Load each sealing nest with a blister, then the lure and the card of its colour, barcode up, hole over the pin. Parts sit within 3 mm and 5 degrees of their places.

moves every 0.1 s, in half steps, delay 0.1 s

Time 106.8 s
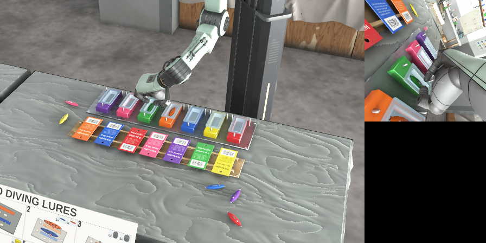C538 R477769627510592538407495536011t524533629i524574631m508553578r486551569e535710676

R508486522t499500499m500500507r500499506
R505490515t499503499i500501500m500500507r500499506
Rm500499506r500499505
R500500500r500499504
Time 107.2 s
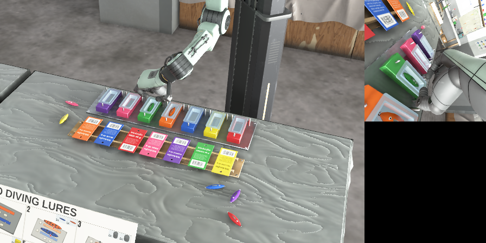C538 R478767630510592538407495536013t522534629i523579630m508552587r486549577e536710679

hold
R500498500t500498500i500502500
R500486500r500500501
R498472500m500500501
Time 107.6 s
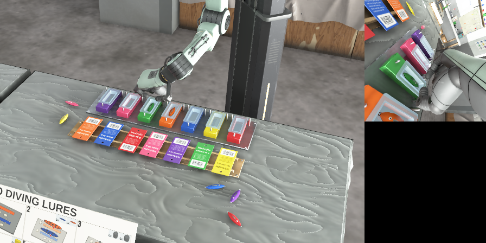C538 R478765630510592538407495536014t522533629i523580631m508552589r486549579e536710679

R487464502500494502500t500499500
R471462503498484502500
R446476504492470500500
R424490504489458502500
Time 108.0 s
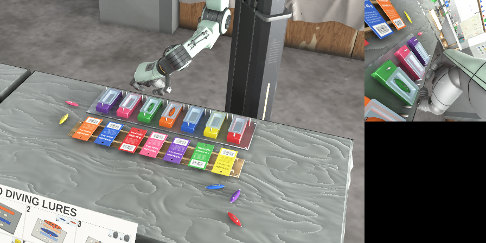C538 R471758630505593536403496525015t522532629i523581631m508552590r486549580e537710682

R417498507487454504500
R417500507487452504500
R419500507487454502500
R422500505487458502500
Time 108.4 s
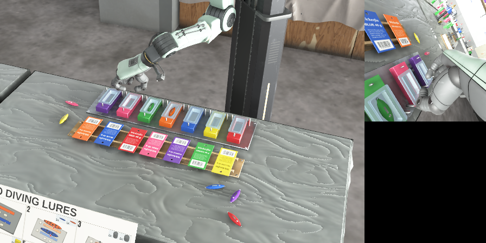C538 R454758631495596529400497494015t522532629i523581631m508552590r486549580e541709686

R426500506487458502500
R427500506488460500500
R427500506488462500500
R427500506488462498500
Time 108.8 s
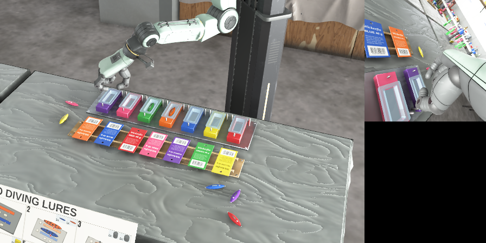C538 R438758632490598518406496465015t522532629i523581631m508552590r486549580e543709684

R428500505491462496500
R426504504491462496500
R424512506491460496500
R421516507491460494500
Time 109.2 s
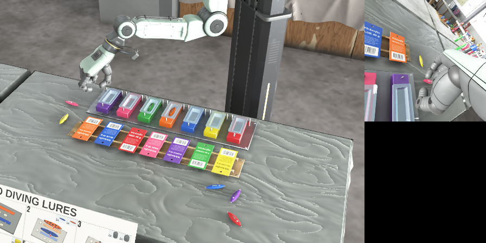C538 R420760632490599506423496436015t522532629i523581631m508552590r486549580e528709677

R424520506491462494500
R434526506493466495500
R444532504495470495500
R449534502495472495500
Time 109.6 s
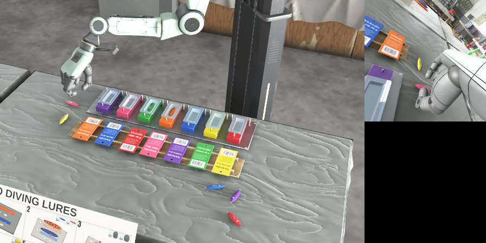C538 R405766633494600499443495418015t522532629i523581631m508552590r486549580e507705675

R455532504495476495500
R465528503497482495500
R477518502498488498500
R492506500
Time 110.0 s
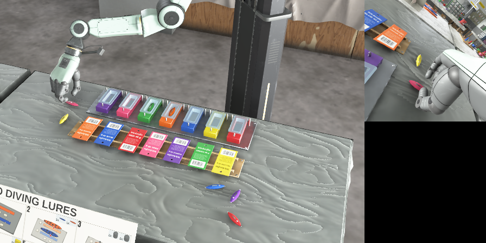C538 R397772633498600495455495411015t522532629i523581631m508552590r486549580e491699674

hold
hold
R500500500
R500508500
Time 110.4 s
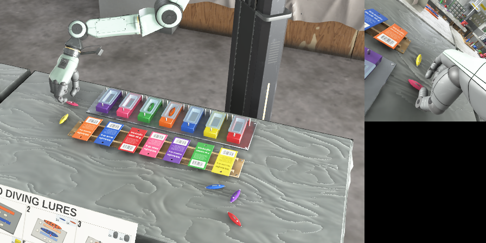C538 R397772633498600495455495411015t522532629i523581631m508552590r486549580e491699674

R500514500
R500518500
R498520500
R500520500
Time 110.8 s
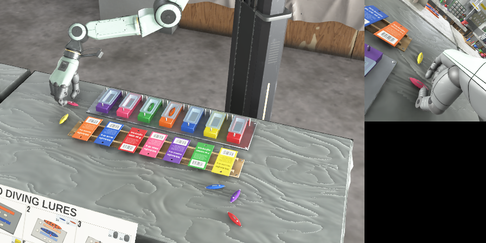C538 R397776633498600495455495411015t522532629i523581631m508552590r486549580e490699674

R500514500
R500508500
hold
hold
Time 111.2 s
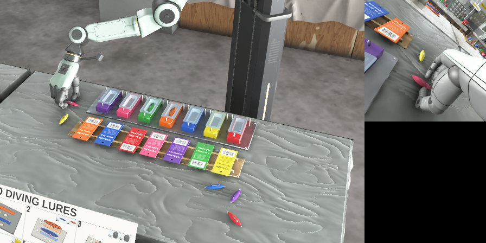C538 R397778633498600495455495411015t522532629i523581631m508552590r486549580e489698674

hold
Rt500503500i500496500
Rt500505500i500495500
Ri501495500
R500498500i501495500
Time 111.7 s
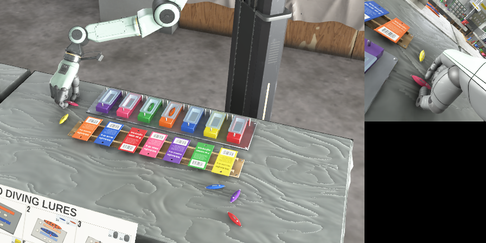C538 R397778633498600495455495411009t522536629i524576631m508552590r486549580e489698674

Rt500502500i501495500
Ri500495500
Rt500502500i500495500
Rt500503500i500495500
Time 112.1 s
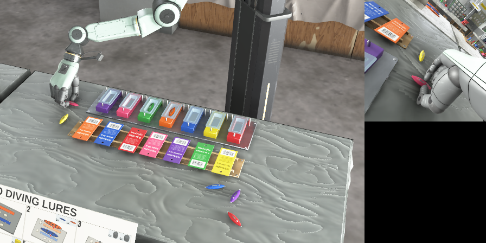C538 R397778633498600495455495411004t522538629i524571631m508552590r486549580e489698674

Rt500499500i500499500
Rt500501499i500498498m500500498r500500498
R500502500t500502498i501497497m500499496r500500496
Rt501505498i501496498
Rt500504499m500500496r500500496
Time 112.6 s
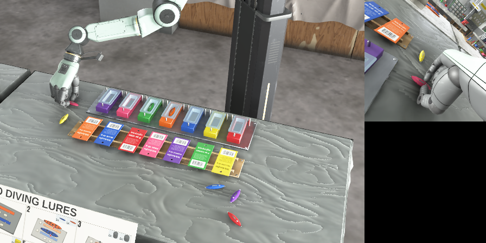C538 R397777633498600495455495411003t522538628i524569630m508552588r486549578e489698674

Rm500500496r500500497
Rm500500496r500500497
R500496500m500500496r500501497
R500488500
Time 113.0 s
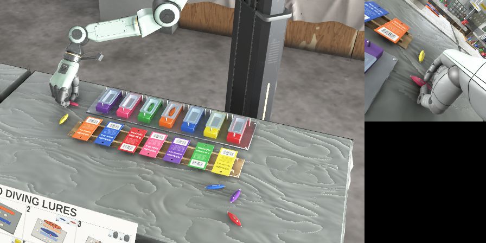C538 R397777633498600495455495411002t522538629i525569630m508551582r486549573e489698674

R500478500t501505498i501496498m500501497r500501497
R500468500
R500452500
R500440500500502500500m500501498r500501499
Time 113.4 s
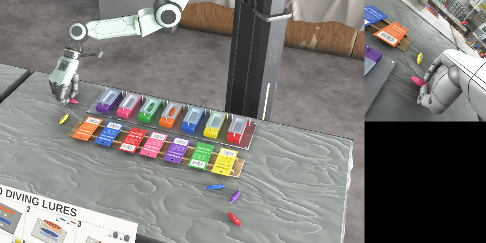C538 R397772633498600495455495411003t522538629i525569630m508553578r486550570e491699674

R504438499500504500500
R515446499502510500500
R535466499505522505500
R553486498507534507500
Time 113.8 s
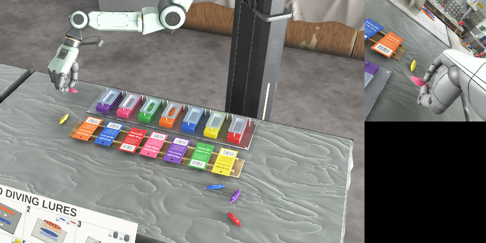C538 R399759634496600496449495414003t522538629i525569630m508553577r486551569e500703674

R564496496506542509500
R568498497508546510500
R568502497509548508500
R564502496509544506500
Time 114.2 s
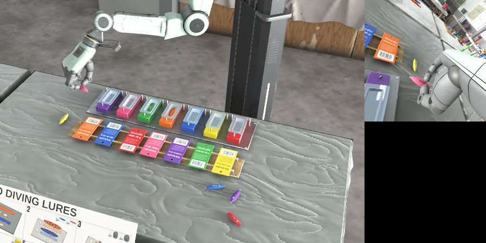C538 R411758633490599503428495431003t522538629i525569630m508553577r486551569e518708675

R560502497511542506500
R558502497511542506500
R558502497511542504500
R558500497512542502500
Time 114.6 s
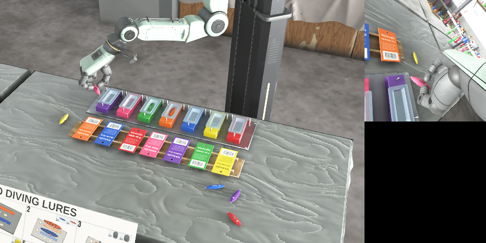C538 R424758633488598515409495458003t522538629i525569630m508553577r486551569e534710678

R558500497512542502500
R562502498512546500500
R572504497515554499500
R576502496517558497500
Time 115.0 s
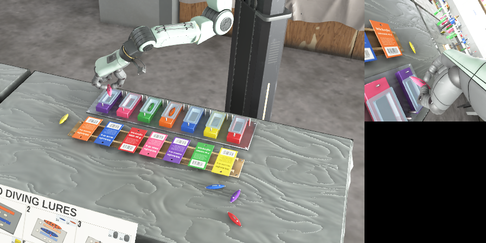C538 R440758633494596528400495495003t522538629i525569630m508553577r486551569e537710680

R572502495517554497500
R560506497513546494500
R539520499509532494500
R520532500505518495500
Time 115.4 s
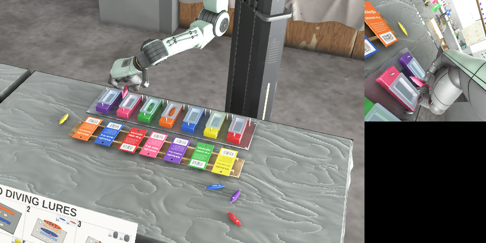C538 R454759633505593536404494528003t522538629i525569630m508553577r486551569e533710676

R508534500
R504528501
R502522500
R500520500
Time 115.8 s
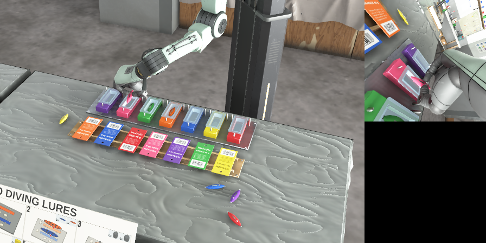C538 R457766633509592538407495536003t522538629i525569630m508553577r486551569e532709674

R498516500
R500512500
Rt502505498i500496499
hold
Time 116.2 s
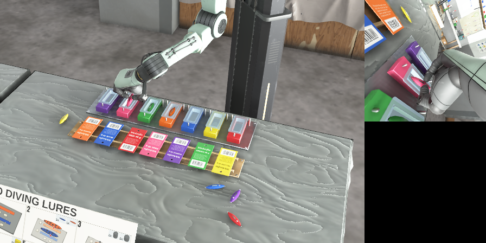C538 R457769633510592538407495536003t522538629i525569631m508553577r486551569e532709673

hold
hold
R500502500500498500500
hold
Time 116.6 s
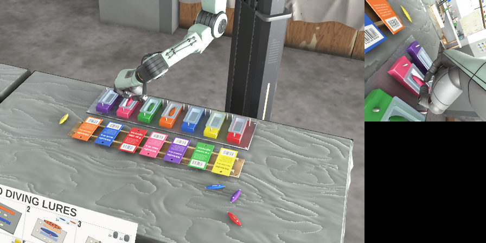C538 R457769633510592538407495535003t524539629i524569631m508553577r486551569e532709674

R500502500500498500500
R500502500
hold
hold
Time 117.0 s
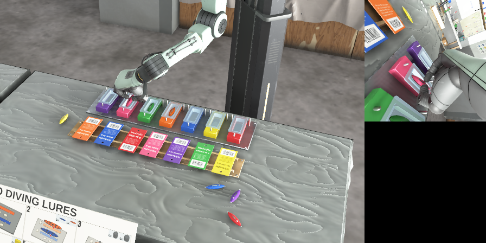C538 R457769633509592538406495534003t524539629i524569631m508553577r486551569e532709674

Rt500503498
Rt500501500i500499500
Rt500499500i500501500
hold
Rt500499500i500502500
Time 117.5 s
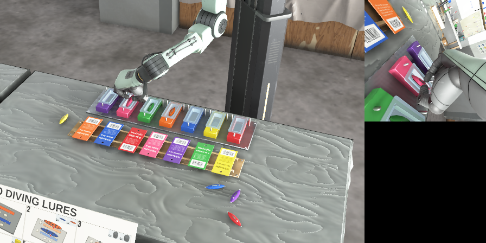C538 R457769633509592538406495534003t523539629i524569631m508553577r486551569e532709674

Rt500498500
R500496500t500496500i499504500
R500490502t500493500i499510500m500499504r500499503
R504486513t499496500m500500507r500499506
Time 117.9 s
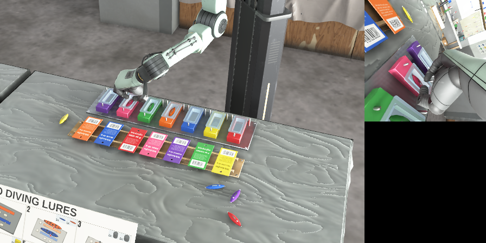C538 R457769633509592538406495534008t523535628i524572631m508553577r486551569e532709674

R508486522t499499500i499504499m500499508r500499507
R505492515t499502500m500500507r500499506
Ri500499500m500500505r500499505
Rm500500503r500499503
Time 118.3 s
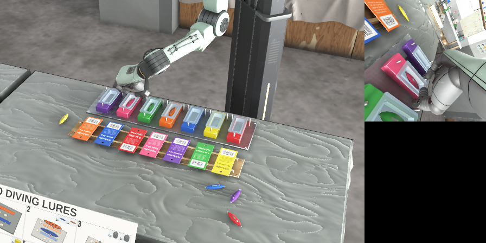C538 R458767636509592538406495534013t522533628i523579630m508552587r486549577e534710677

Rm500500502
R500496500
R502486500
R502476500
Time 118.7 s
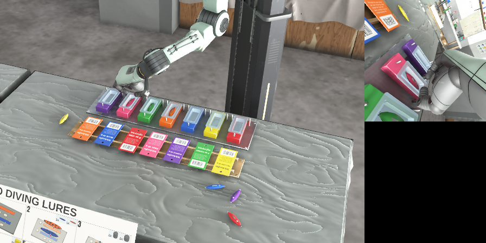C538 R458766636509592538406495534012t522534628i523578631m508552589r486548579e534710676

R509466496495502503500
R519462487491506506500
R535474474481512515500
R550488463472518521500
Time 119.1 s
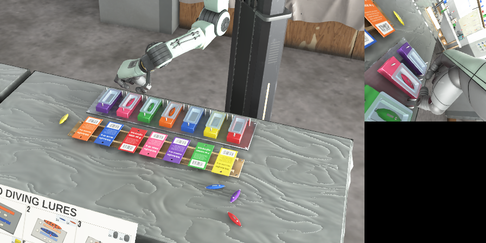C538 R461759634506594532408493537012t522534628i523578631m508552589r486548579e536710679

R559496460469520523500
R556502462471520523500
R542514471478516518500
R526524481488510512500
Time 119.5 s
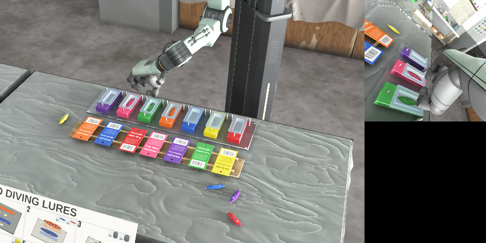C538 R472759624492599512416487552012t522534628i523578631m508552589r486548579e538709685

R512528490495504505500
R505522497
R500512500
hold
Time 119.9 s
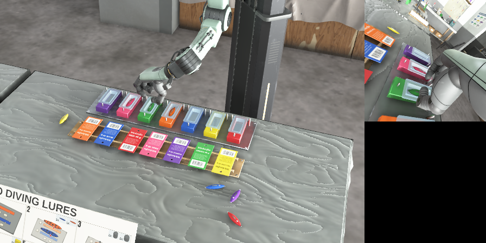C538 R474763622488599508418485555012t522534628i523578631m508552589r486548579e538709685

hold
hold
Rt504502501i500504502m500500502
Rt530517503i499523510m499499518r500499508
Rt551538494i500555508m497534554r498510540
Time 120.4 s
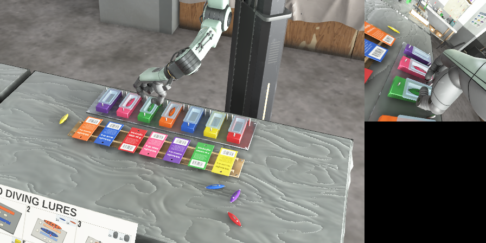C538 R474764622488599508418486555012t526536629i523581633m508552591r486548580e538709685

Rt550556477i505579486m497597550r494559563
Rt524563463i509559480m499620512r492611535
Rt497552465i510528483m501585481r494605495
Rt485532478i507511490m501533480
